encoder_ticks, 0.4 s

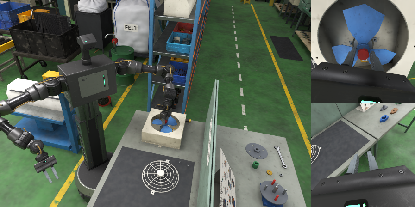R joints 79 83 -111 118 -4 -30 -88, 536 -469 238, 82 7 -57, 9 -100 0, 26. L joints 68 66 -88 106 -75 -14 146, 412 455 115, 0 0 -100, -31 95 0, 42. Torso joints 910. Base. Camera 1466 -517 1363, -62 51 -60, 61 79 4
2950,2997,787,3395,2004,1702,1043,26,2818,2802,1049,3259,1196,1892,3711,42,910,0,0,2048

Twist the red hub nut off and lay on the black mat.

2950,2996,786,3395,2005,1702,1043,26,2846,2802,1010,3260,1212,1900,3066,42,910,0,0,2048
